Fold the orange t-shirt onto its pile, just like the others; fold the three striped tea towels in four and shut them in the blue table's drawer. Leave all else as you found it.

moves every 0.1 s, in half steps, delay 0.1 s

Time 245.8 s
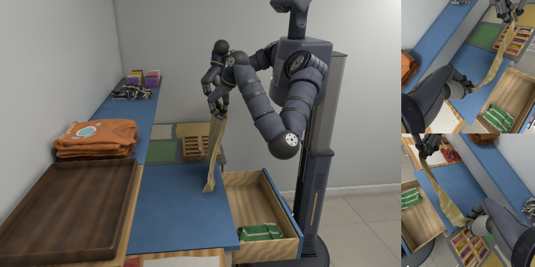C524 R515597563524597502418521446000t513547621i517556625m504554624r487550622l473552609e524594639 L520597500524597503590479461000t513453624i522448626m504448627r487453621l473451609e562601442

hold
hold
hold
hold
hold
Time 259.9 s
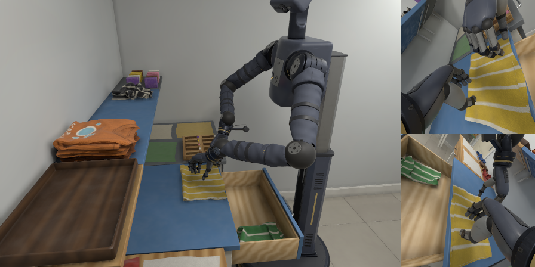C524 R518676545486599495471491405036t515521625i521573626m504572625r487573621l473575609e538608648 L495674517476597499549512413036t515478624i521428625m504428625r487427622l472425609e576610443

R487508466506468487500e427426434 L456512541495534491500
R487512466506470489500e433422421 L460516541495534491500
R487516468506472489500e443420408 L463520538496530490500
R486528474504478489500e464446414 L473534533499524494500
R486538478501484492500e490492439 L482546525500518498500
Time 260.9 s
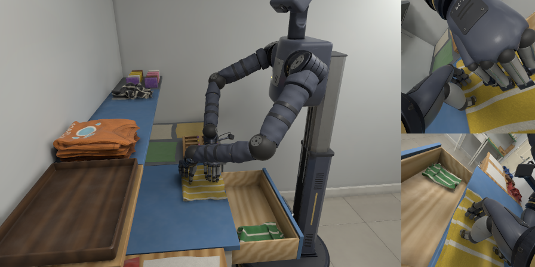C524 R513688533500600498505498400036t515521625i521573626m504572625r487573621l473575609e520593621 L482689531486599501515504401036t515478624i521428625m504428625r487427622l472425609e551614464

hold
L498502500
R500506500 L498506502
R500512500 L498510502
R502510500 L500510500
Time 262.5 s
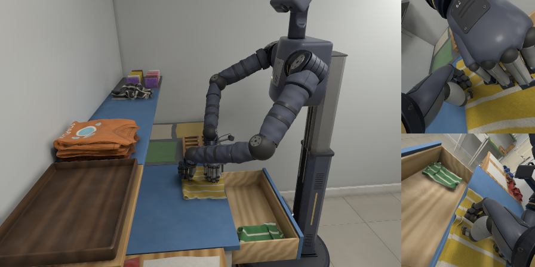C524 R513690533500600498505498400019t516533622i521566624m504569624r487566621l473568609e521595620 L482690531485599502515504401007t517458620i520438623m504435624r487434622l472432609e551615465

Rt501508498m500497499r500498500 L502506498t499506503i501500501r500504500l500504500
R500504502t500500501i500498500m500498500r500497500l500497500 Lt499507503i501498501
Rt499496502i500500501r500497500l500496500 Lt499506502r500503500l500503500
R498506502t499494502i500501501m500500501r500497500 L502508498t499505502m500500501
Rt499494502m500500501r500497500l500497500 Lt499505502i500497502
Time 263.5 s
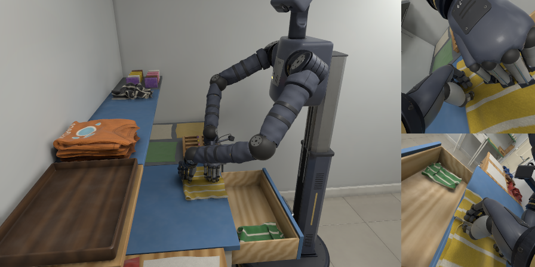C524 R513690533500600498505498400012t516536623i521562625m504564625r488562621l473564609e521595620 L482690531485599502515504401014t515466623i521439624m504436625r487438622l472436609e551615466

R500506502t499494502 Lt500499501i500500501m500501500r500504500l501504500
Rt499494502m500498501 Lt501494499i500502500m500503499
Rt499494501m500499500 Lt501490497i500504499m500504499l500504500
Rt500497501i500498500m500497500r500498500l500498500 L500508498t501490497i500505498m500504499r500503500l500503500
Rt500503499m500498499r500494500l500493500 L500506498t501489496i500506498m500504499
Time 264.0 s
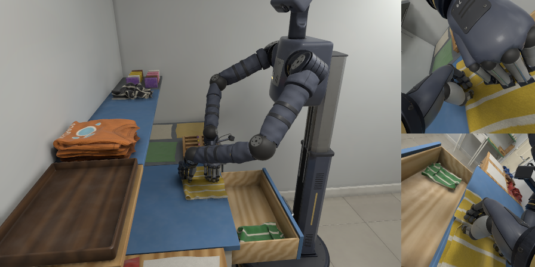C524 R513690533500600498505498400014t515533624i521562625m504562626r488563621l472565609e521595620 L482690531485599502515504401005t516460622i520441624m504439624r487441622l473439609e551615465

Rt501508498i500495499m500497499r500494500l500494500 Li500505499
Rt501511497i500494498m500497499 L501506496t501494498
Rt501508498i500496498m500498499r500498500 Lt500496499r500501500l500501500
Rt500503499i500498499l500499500 L502508498t500498500i500503500
Rt500501500i500499500r500499500 Lt500500501i500502500m500500501r500501500l500501500
R498506502t500499500i500499500r500499500l500499500 Lt500502501i500501500r500501500l500501500
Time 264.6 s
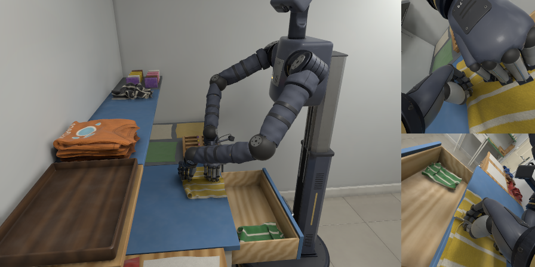C524 R513690533500600498505498400003t516541622i521558624m504559624r488557622l473559609e521595620 L482690531485599502515504401000t516457621i521443624m504442623r487443622l473441609e551615466

R498508502t500498501m500501501 Lt500503501r500502500l500502500
Rt500497501i500500501 Lt500503501
Rt500499501
Rt500505499i500497499m500499500r500499500l500499500 Lt500497499i500502500m500501500
Rt501512496i500493498m500496499 L499510496t501492497i500504499m500502499
Rt502522490i499488495m500493497r500498500l500498500 Lt502483493i500509497m500505498
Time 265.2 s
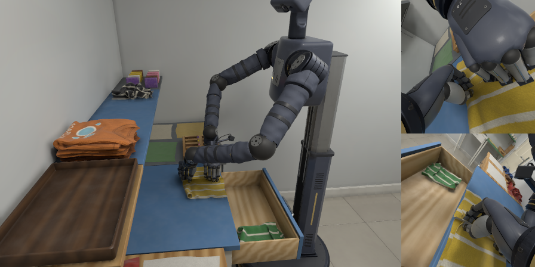C524 R513690533500600498505498400003t516540623i521558625m504559625r488556622l473558609e521596620 L482690531485599502515504401002t516460623i520444624m504442625r487445622l473444609e551615466

R500506502t503525488i499485494m500493497 Lt503476488i500513495m500507497
L501508496
R498508502m501493497r500499500 Lt503477488i499514494r500501500l500501500
Rt503525487i499485494m501492497l500499500
Rr500499500 Li498515494m501505498r500502500l500501500
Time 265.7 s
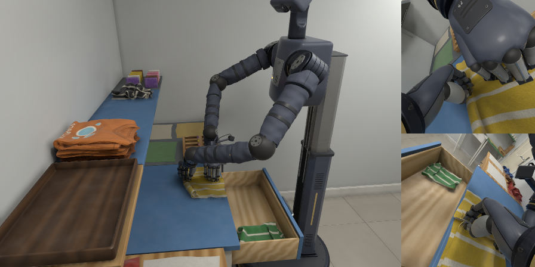C524 R513690533500600498505498400000t516542622i521557624m504558624r488554622l473556609e521595620 L482690531485599502515504401000t515455621i522444624m504445623r487446622l473444609e551615466

Ri499484494 Lt504478489l500501500
Rr500499500
Ll500501500
Rt503526487r500498499l500499500
R501506504m500491496 L502508498i498516494
R501492506502498500500e497498509 L501494496
R499472506r500499500e497494521 L503474493498500498500m500506498
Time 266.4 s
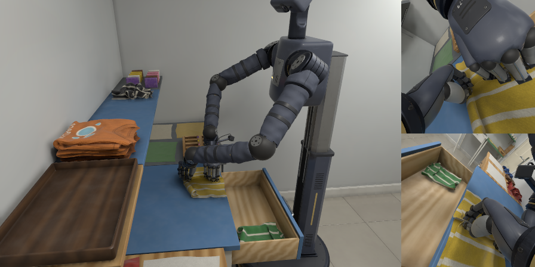C524 R513690533500600498505498400000t516542622i522557625m504557625r487553622l473554609e521595620 L482690531485599502515504401000t515455621i521444625m505445623r487448622l472446609e551615466

R498448502502500500500i498484493 L502448498498500498500t504479490i499515494r500501500
R502432502r500499500 L502432500t502487495i499511496m500503499l500501500
R506426501 L506428501t502493498i499508498m500502500
R508428501 L508428501t501492497i498508497r500501500l500501500
R512428500 L512428502t502490496i499510496m500503499l500501500
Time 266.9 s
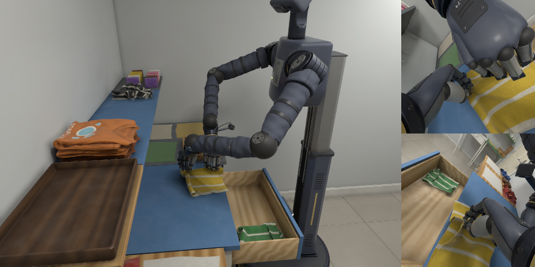C524 R514676534500600499505499400000t517543622i522557625m503557624r487552622l473554609e518587626 L483676530486599501515503401000t515455622i522444625m504445624r487448622l472447609e550610459

R518426501m501492497e486450516 L516426501t502486495i499511496m500504499
R529428502 L527428504t503483493i499513495m500504498
R537434504 L537434504t503481491i498515494m501505498
R545454505t502526487 L545454505t504477489i498517493m501507497r500501500l500501500
R552478506502500500500i497483493 L550478506502500498500t504475486i498519492m501508496
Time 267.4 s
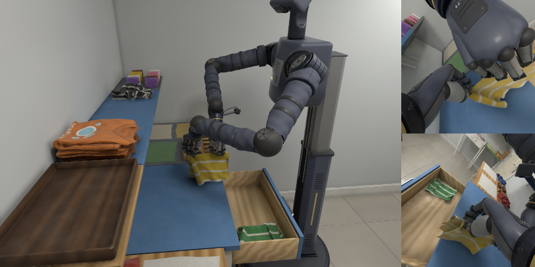C524 R521655534500600499505499400000t517543622i522557625m504557625r487552622l473554609e515576632 L490655531486599501515503401000t515455622i521444626m504446625r487449622l472447609e552603450

R560494509504500499500m501491496l500499500 L558494509504500499500
R569498512506498499500 L567500512504502499500e533494475
R575500513i501482493r500499500 L573500513504502499500t506475487
R577500514504500499500 L575500515504500501500
R577502516506500501500 L573502517506500501500
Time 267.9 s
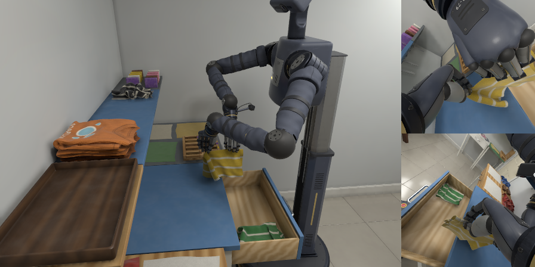C524 R539653537500600502506502400000t516543623i521557625m504556625r487552622l473553609e517580634 L508653534486599504515506401000t513455622i517443626m504446625r487450622l472448609e560601444

R573504517506500501500t502527486 L571506517506502499500
R570512518506500501500e508530489 L567514516506502501500
R565520516508500501500e508532485 L563522514508500501500
R559526515508500499500 L557528515508500501500
R553530516508500499500 L551530514508502501500
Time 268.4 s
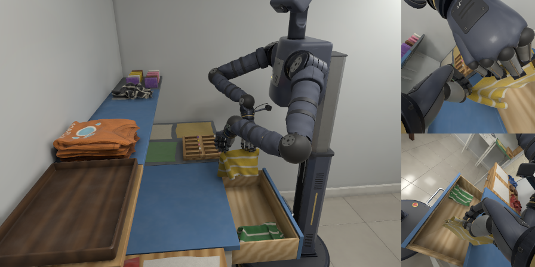C524 R557656542499600508505508400000t517543623i522557625m504556625r487552622l473553609e520589632 L526656538486599510514512402000t513455622i518443626m504446625r487450622l472448609e570603440

R543528514506500501500 L540528512
R530520510504500501500 L530522510504500501500
R517512505 L515512508
Lt505477489i502518493m500507497
Lt505476488
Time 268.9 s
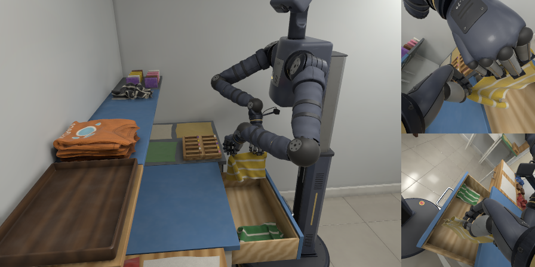C524 R567662545499599513505513401000t517543623i522557625m504556625r487552622l473553609e523597630 L536662541485598515513517402000t513455622i518443626m504446625r487450622l472448609e577606439

Lt506475487i502519492
Lt504480491i501517494m501506497r500501500l500501500
Lt502488495i499512496m501504498
Lt501491497i496510497m501503499
Li498511496r500501500
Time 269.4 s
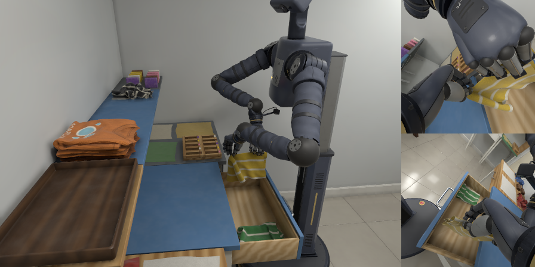C524 R567662545499599513505513401000t517543623i522557625m505556625r487551622l473553609e523597630 L536662541485598515513517402000t515454623i523444626m503447625r487451622l472449609e577606439

Lt502490496l500501500
R500500502 Lt502489496m501504499r500502500
hold
Lm500504498
Li498512496l500501500
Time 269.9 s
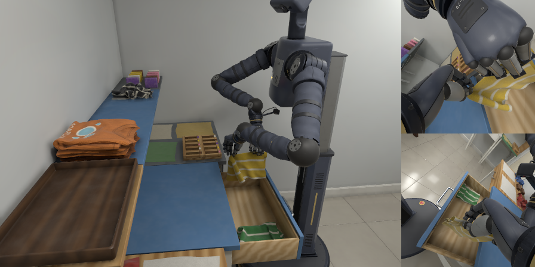C524 R567662545499599513505513401000t517543623i522557625m505556625r487551622l473553609e523597630 L536662541485598515513517402000t515454623i523444626m504447626r487453622l472450609e577606439

hold
hold
hold
Lm501504498
hold
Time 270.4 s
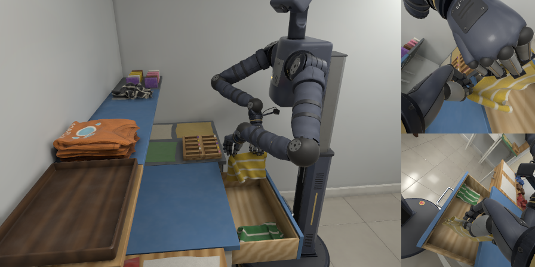C524 R567662545499599513505513401000t517543623i522557625m505556625r487551622l473553609e523597630 L536662541485598515513517402000t515455623i523444627m503447625r487453622l472451609e577606439

hold
hold
hold
hold
hold
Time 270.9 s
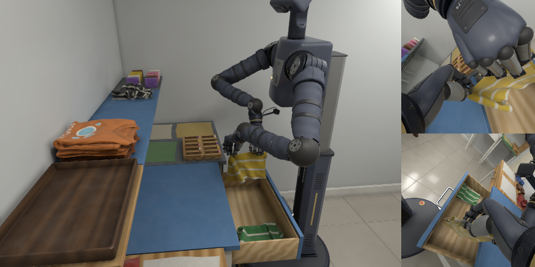C524 R567662545499599513505513401000t517543623i522557625m505556625r487551622l473553609e523597630 L536662541485598515513517402000t515455623i523444627m504447625r487453622l472451609e577606439

hold
hold
hold
hold
hold
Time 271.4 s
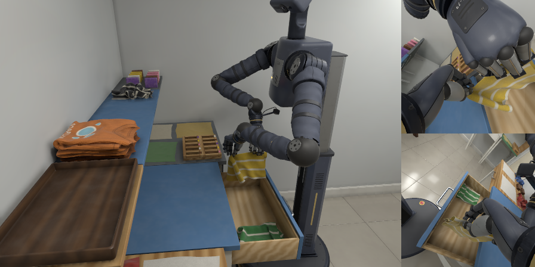C524 R567662545499599513505513401000t517543623i522557625m505556625r487551622l473553609e523597630 L536662541485598515513517402000t515455623i523444627m504447625r487453622l472451609e577606439

hold
R500500486498500500500 L500500486496500501500
R501500469494500499500 L501502469492500501500
R501502455490500498500 L501502457490500502500
R502504449488500498500 L502504449488498502500
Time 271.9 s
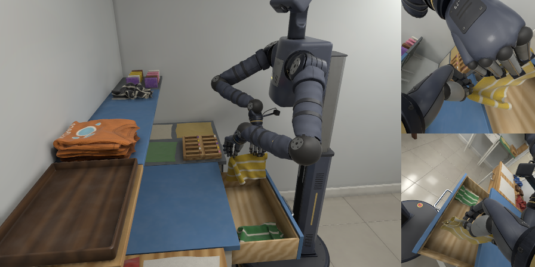C524 R567662540500600509505509401000t517543623i522557625m505556625r487551622l473553609e524598628 L536662537485598511513513402000t515455623i523444627m504447625r487453622l472451609e578604438

R502504447488500500500 L502504447486498504500
R502506447486500500500m500491496e508516470 L502506449486498504500
R504506447486500498500 L504508449488498502500
R504506449488500498500 L504508447488498500500
R506510446488500500500 L504508447488498500500
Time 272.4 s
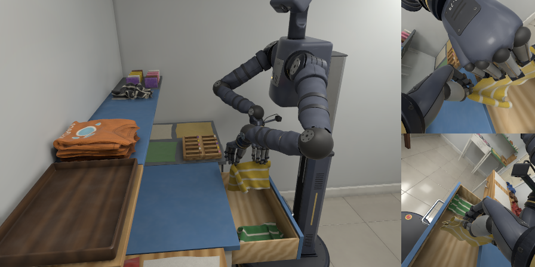C524 R567663525501600497505497400000t517543623i522557625m504556625r487551622l473553609e526603621 L536664522482598499515502401000t515455623i523444627m504447625r487453622l472451609e582595431

R506512446486500500500r500499500 L506510446488498500500
R506512446486500498500 L506514446488498500500
R506516448488500498500l500499500 L504516447488498500500
R506518450488500500500 L504518449488498498500
R506520450488500500500i498482492 L504520451488498498500
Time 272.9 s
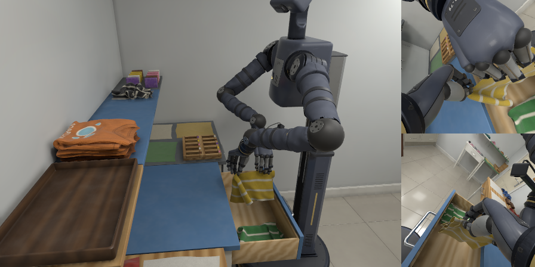C524 R568667509502599486506486401000t517543623i522557626m504556625r487551622l473553609e531610613 L537667506482598487517490402000t515454623i523444627m504447625r487453622l472451609e586587427

R505524453488500498500 L504524451488498500500
R505526453488500500500e542540483 L504526451488498500500
R507532452490500500500e557552487 L505530453490498500500
R507538456490500500500e561550487 L505536457492498499500
R504544473492502499500e556542495 L503542469492498499500
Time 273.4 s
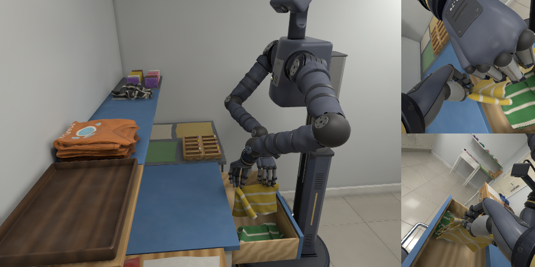C524 R570675495503597475506475403000t518543623i524557625m504556625r487551622l473552609e541620606 L539675492484596477519480404000t515454623i523444627m504447625r487453622l472451609e588582425

R503546491494502499500e550536506 L500546488492498499500
R500550510494500499500e543530518 L497550509
R498550525 L497548523496500501500
R498544537496500501500 L495542535
R497536543 L495534543498500500500
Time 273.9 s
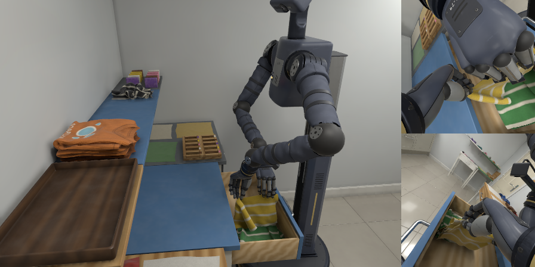C524 R570688496503595470505470405000t518543623i524557625m504556625r487551622l473552609e552628608 L539688492484595472520475405000t515454623i523444627m504447625r487453622l472451609e587591428

R496532549498500500500 L495530547498500500500
R496530553 L496530551498500500500
R496530551498500498500 L496530551498500500500
R495532547496500499500 L495532547496500501500
R497536547 L495534545496498501500
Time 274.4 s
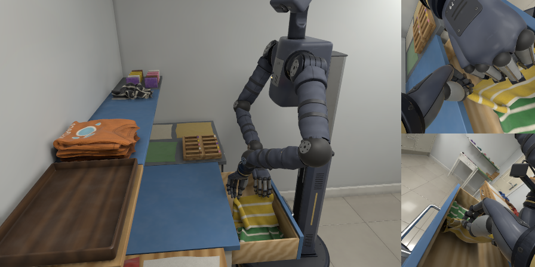C524 R568697509503595468505468405000t518543623i524557625m504556625r487551622l473552609e554630620 L538697506484594470520473406000t515454623i523444627m504447625r487453622l472451609e585605437

R497536545498500500500 L495536545
R497538543496500501500 L496536541498500500500
R496540541 L496538539496500501500
R498540537498500498500 L498542537
R497542535 L497542533498500500500
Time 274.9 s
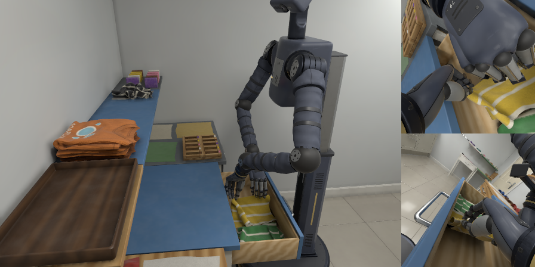C524 R567707521503594465505465406000t518543623i524557625m504556625r487551622l473552609e557630628 L537707517485593467521470407000t515454623i523444627m504447625r487453622l472451609e583618449

R496542529498500500500 L498542529498500500500
R498540525 L498538525
R499532518 L499532518498500500500
R500524512 L500524514
R501514506 L499512506
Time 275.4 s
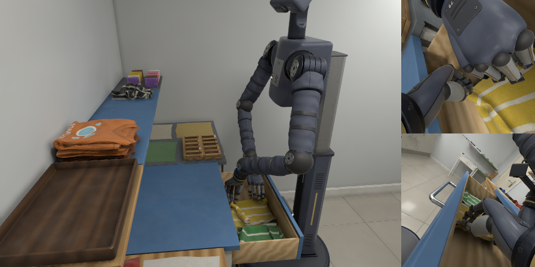C524 R567718528503593464505464407000t518543623i524557625m504556625r487551622l473552609e559631629 L536718524485592465521468408000t515454623i523444627m504447625r487453622l472451609e582625459

L500504500
L500500500
hold
hold
R500502498498502498500t501526487i496483493 L498502502
R497504496496502499500t500517492i497489495m501495497r500503500l499504500 L498504502t501496498i498507497m500500499r500495500l499496500
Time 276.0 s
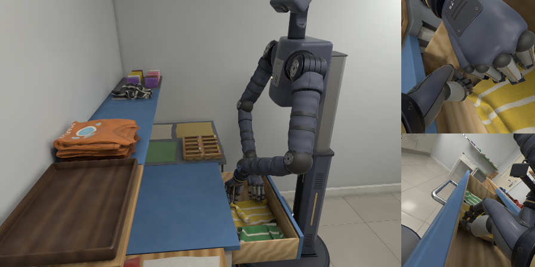C524 R567719528503593464505464407000t518543623i524557625m504556625r487551622l473552609e560632628 L536719525485592465521468407000t515454623i523444627m504447625r487453622l472451609e582626460

R500504498t498499499i498500498m500503499r500510500l499508500 Lt500508500i498498498m500493499r500491500l499489501
R500502502t498487502i499507500m500509500r500514500l499513500 L499500504502500500500t500516501i499489500m500489500r499484500l500484500
R496498513t498484502i499508500m500509500l500510500 L498498514t500517501i499491499m500489500r501489500l501487500
R492492528504500501500t499486502m500507501r500506500l500507500 L498494527504500499500t500511501r501492500l501494499
R494484539508500501500t500494500m500502500l501504500 L498484539508500501500m500498500r501495500l501496500
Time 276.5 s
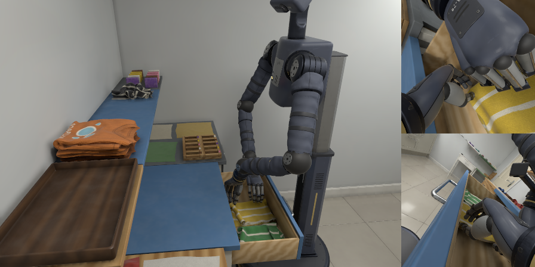C524 R566719529503593463504463407019t515531624i521564625m504565625r487564622l472565609e561632628 L536719527485593466521470407019t515470624i521435626m504436625r487438622l472435610e581627461

R497476543512500500500t500499500 L499474543512502502500
R499468535516500501500i500499500l500501500 L501466534514504502500l500498500
R503460522518500501500 L503460522516504501500
R506456511516500501500 L504458512516502501500
R507458505514500502500e480484513 L505458503514502502500t500499500
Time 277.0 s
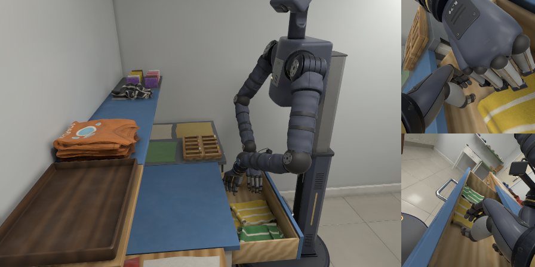C524 R566711539502597476504476403022t515528624i521565625m504566625r487566622l472568609e557627640 L536710536483596479519482403023t515472624i521434625m504435625r488434622l472432609e581626460

R504464501512500502500 L506464501512502500500
R504472499508500501500 L504472501510502500500
R502484500504500499500 L502484500
hold
hold
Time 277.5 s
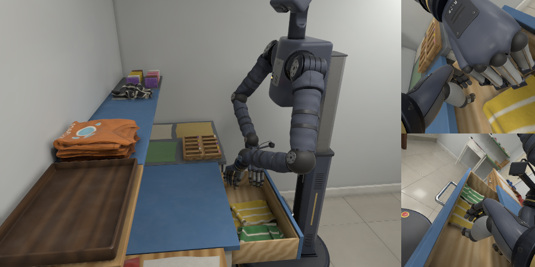C524 R567703540501599484504484401022t515528624i521565625m504566625r487566622l472568609e553624642 L537703537482598487517491402022t515472624i521434625m504435625r488434622l472432609e582622454

R500500500
R500498502t500496500i500504500m500504500r500504500l500504500 L500498500500498500500t500501500i500499500m500499500r500499500l500499500
R497488505502502500500 L503492491502492502500
R492476511504506499500t500497500 L505484483506484501500
R488464516504510499500 L510478476509474503500
R487458520506510499500 L512474470511468504500
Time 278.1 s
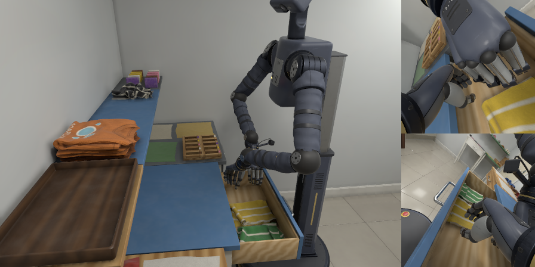C524 R566700541501599486501486401030t515524624i521569625m504569625r487569622l472572609e553623644 L538701534483598489526494404024t515472624i521433625m504434625r488433622l472431609e585622453

R486456525506512499500 L513476468511466504500
R482456525506512499500t500498500i500502500m500502500r500502500l500502500 L511482466511466504500
R480460525504510499500 L511490468511466504500
R478462526504508501500i500502500 L513498468509466503500
R476464528504508501500 L513502468507466503500
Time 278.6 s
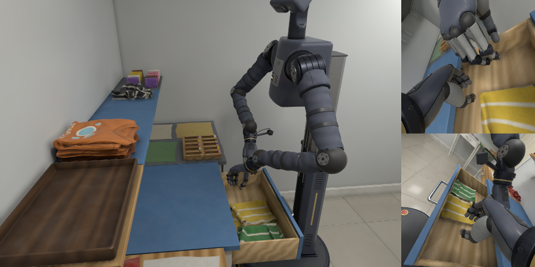C524 R561688548501600490491490401033t515523624i521571625m504571625r487571622l473573609e553619652 L541696525482598494556505417024t515472624i521433625m504434625r488433622l472431609e604619449

R474464530502508500500 L513502466507466503500
R474464530500508502500 L515504465507466503500
R473466533502508502500 L515506465507466503500
R469468533502506502500 L515508467507464503500
R469468533502506502500 L515510467507464503500
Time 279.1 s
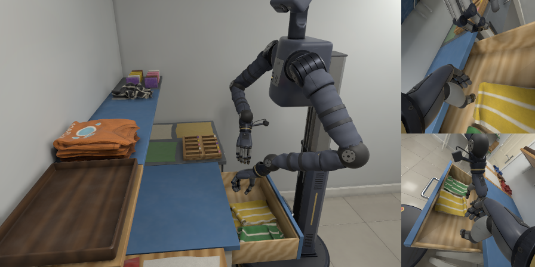C524 R555679556499600492484492402034t515523624i521571625m504571625r487571622l473574609e552612661 L544696517482598495578511438024t515472624i521433625m504434625r488433622l472431609e625618455

R469466535502506500500 L515510469505466503500
R467464535502508500500 L516510471505466503500
R465462536500508502500 L516512473507466503500
R465462536500508502500 L516514475507466503500
R463460538502508502500e495454531 L517520477504468501500
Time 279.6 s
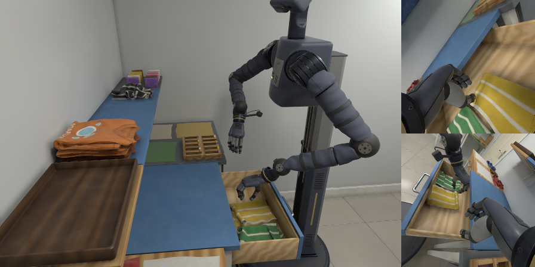C524 R545669566497600494477493403034t515523624i521571625m504571625r487571622l473574609e552602671 L548699508481598495593516468024t515472624i521433625m504434625r488433622l472431609e643618472

R461458538503508504500e497452531 L519526479505468503500
R459458539500508502500 L517532481505468503500
R460458541500508502500 L518536483505470503500
R460458541502510502500 L512538488505474503500
R459458537503510504500 L507540495504480501500
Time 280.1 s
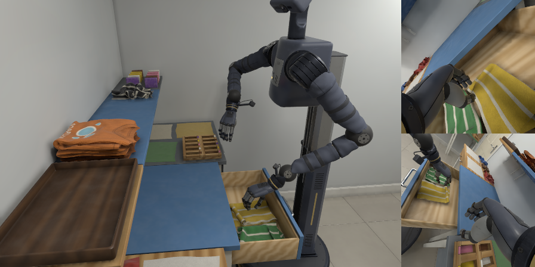C524 R534656578494600495469494405034t515523624i521571625m504571625r487571622l473574609e552589680 L554708502480598495598520501024t515472624i521433625m504434625r488433622l472431609e651619496

R461462532503508504500 L500540500
R464468528504508501500 L500538500500496500500
R469474523502508502500 L500532500
R478480518502506502500 L500524500
R489490510 L500512500
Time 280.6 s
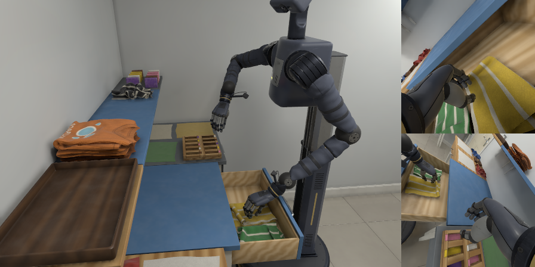C524 R524647587492600498461495408034t515523624i521571625m504571625r487571622l473574609e555580685 L554718501480598495597521509024t515472624i521433625m504434625r488433622l472431609e647623508

L500504500
hold
R500500498
L500500500
L500506500
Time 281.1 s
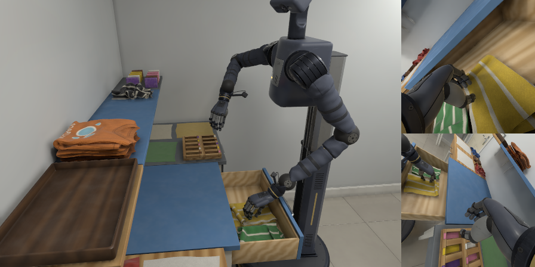C524 R523646587492600499461496408034t515523624i521571625m504571625r487571622l473574609e555579686 L554719501480598495597520509024t515472624i521433625m504434625r488433622l472431609e646624509

L500510500
L500508500
L500506500
L500504500
L500504500t500503500i500498500m500497500r500497500l500497500
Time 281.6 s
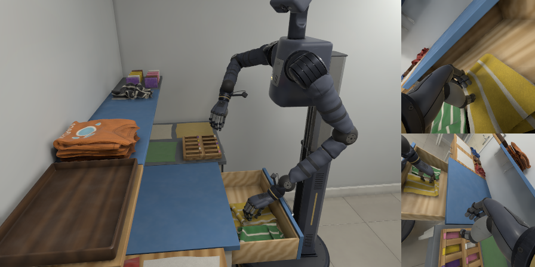C524 R523646587492600499461496408034t515523624i521571625m504571625r487571622l473574609e555579686 L554721502480598495597520509024t515472624i521433625m504434625r488433622l472431609e645624509

L498504498500500498500
L494502499501500494500t500504500i500496500m500496500r500496500l500496500
L492502499501500494500t500504500i500496500m500497500r500497500l500496500
L492502499501500496500t500504500i500496500m500496500r500497500l500496500
L494502499499500496500t500504500i500496500m500496500r500496500l500496500
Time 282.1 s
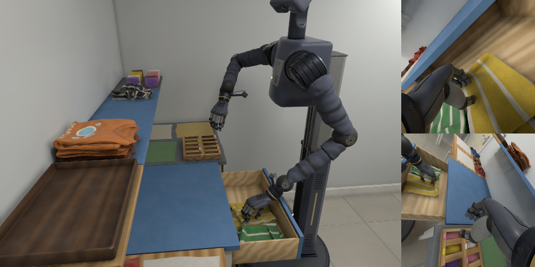C524 R523646587492600499461496408034t515523624i521571625m504571625r487571622l473574609e555579686 L553722501483598495598517509032t515477624i521429625m504430625r488429622l472427609e644625507

L494502499499500496500t500504500i500497500m500496500l500497500
L494502499501502496500t500504500i500496500m500496500r500496500l500496500
L494502499501502496500t500504500m500497500r500497500
L494504499499500496500t500506500i500495500m500496500r500495500l500495500
L494504499t500505500
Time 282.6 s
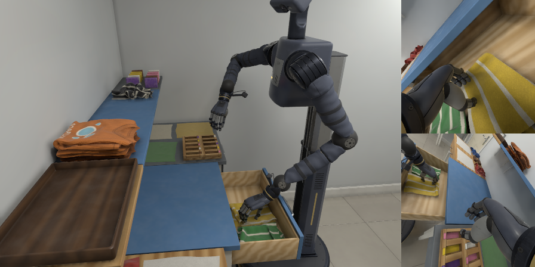C524 R523646587492600499461496408034t515523624i521571625m504571625r487571622l473574609e555579686 L551723501487599496599513508045t515483624i521423625m504423625r488423622l472421609e642627503

L494504499500500498500t500508500i500495500m500495500r500495500l500495500
L494504499502500498500
L496504499502500498500t501509500i500495500m500495500r500495500l501498500
L496504499500500498500t501508500i500497500l501497500
L496504499500500498500t501510499i500495500m500495500r500495500l501498500
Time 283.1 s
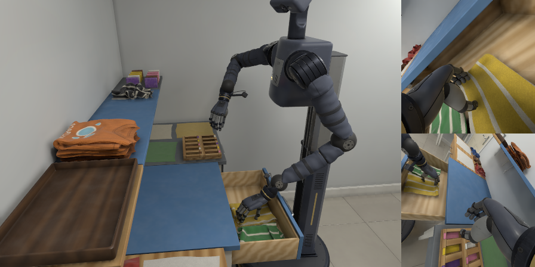C524 R523646587492600499461496408034t515523624i521571625m504571625r487571622l473574609e555579686 L549723501490599496599511508060t515491624i521416625m504416625r488416622l473414609e640628502

L496504499500500498500t501509499l500496499
L496504499t501511499i500495500m500495500r500495500l500497499
L496502499500500498500t501509500i500496500m500495500r500496500l500497499
L496502499t501509500i500495500m500495500r500495500l500497499
L496504499t501507499i500495500m500495500r500495500l500496499
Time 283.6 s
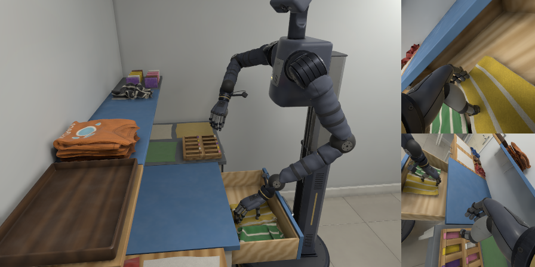C524 R523646587492600499461496408034t515523624i521571625m504571625r487571622l473574609e555579686 L547723501492600495599509508078t515503624i521410625m504409625r488409622l473409608e639628500

L496504501502500500500t500506499i500494500m500495500r500495500l500496499
L496502501t500507499i500493500m500495500r500495500l499494498
L496502499500500498500i500492499m500496500r500496500
L496502499t501505499m501496500r500496500l500495498
L494502499t500504499i500497500m501496500r500496500l500496498
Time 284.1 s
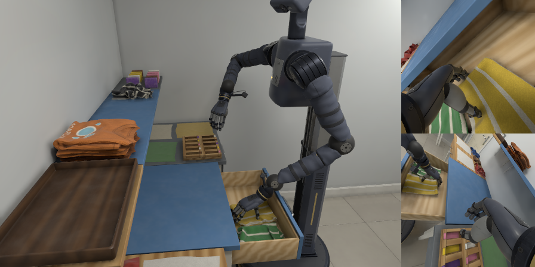C524 R523646587492600499461496408034t515523624i521571625m504571625r487571622l473574609e555579686 L546723501493600496599507508095t515511623i521400625m504402625r487401622l472403606e637629499

L494502499i500498500m500496500r500496500l500496498
L494502499500500500500t500503499i500498500m500496500r500496500l500497498
L496502499t500501499
L498502498t500499500
L498502500500500500500t500496501
